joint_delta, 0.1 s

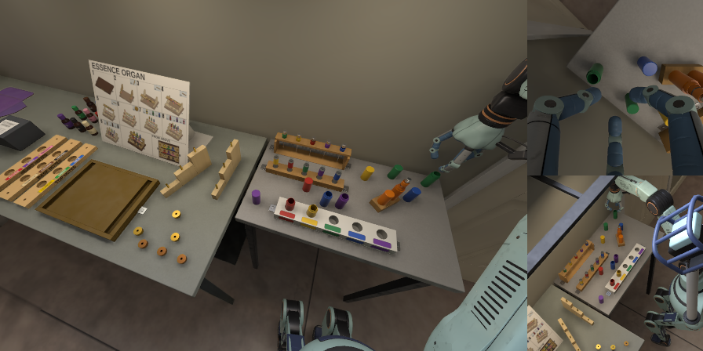R joints 26 29 70 5 72 -123, 513 -246 142, 0 0 -100, -9 100 0, 40, tips 0 -28 147, 24 14 146, -24 14 147. Torso joints 203. Base. Camera 49 222 592, 58 10 -81, 16 -99 0

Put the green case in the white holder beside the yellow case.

R517559448504494477501t500500500i500500500m500500500 B500500500
